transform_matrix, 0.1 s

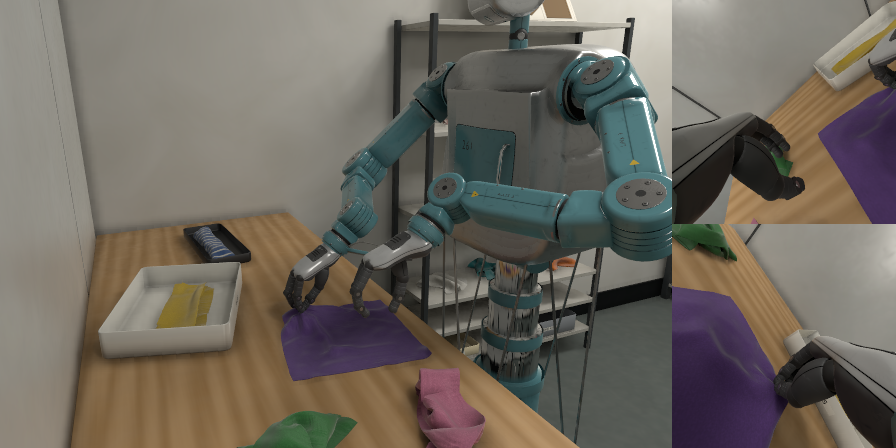R 521 -58 46, 16 -12 -98, 98 17 14, 0, tips 15 48 121, 20 56 124, 4 55 124. L 469 189 143, 14 0 -99, -99 0 -14, 43, tips 15 -18 124, 21 -76 125, 4 -76 125. Base. Camera 839 913 532, -36 -89 -29, -92 38 -2
right matrix: -0.146 0.976 0.159 0.521 0.978 0.167 -0.123 -0.058 -0.146 0.137 -0.980 0.046; gripper: 0.000; thumb: 0.015 0.048 0.121; index: 0.020 0.056 0.124; middle: 0.004 0.055 0.124
left matrix: 0.002 -0.990 0.142 0.469 -1.000 -0.002 0.000 0.189 0.000 -0.142 -0.990 0.143; gripper: 0.043; thumb: 0.015 -0.018 0.124; index: 0.021 -0.076 0.125; middle: 0.004 -0.076 0.125
base: 0.000 0.000 0.000

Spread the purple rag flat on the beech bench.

right matrix: -0.141 0.976 0.168 0.520 0.970 0.170 -0.174 -0.055 -0.199 0.138 -0.970 0.058; thumb: 0.018 0.063 0.114; index: 0.020 0.042 0.119; middle: 0.004 0.049 0.121
left matrix: 0.002 -0.990 0.142 0.469 -1.000 -0.002 0.000 0.189 0.001 -0.142 -0.990 0.143; index: 0.021 -0.075 0.125
